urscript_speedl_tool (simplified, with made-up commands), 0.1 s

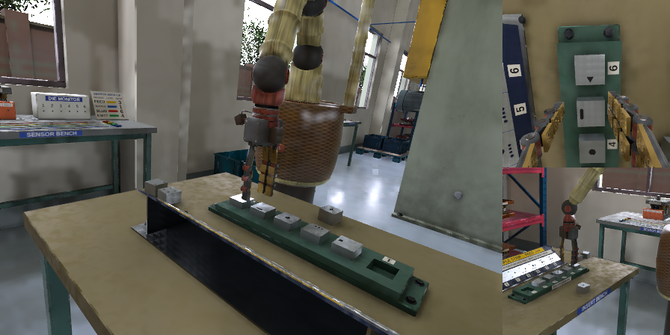R 38 236 672, 0 100 0, 65 0 76, 63. Base. Camera 1176, 3 26 97, 99 -10 0

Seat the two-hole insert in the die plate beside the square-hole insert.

speedl(in_tool([0.217, -0.058, -0.014, 0.00, -0.06, -0.09]), a=5)
rq_move(123)
set_base([0.000, 0.000, 0.00])
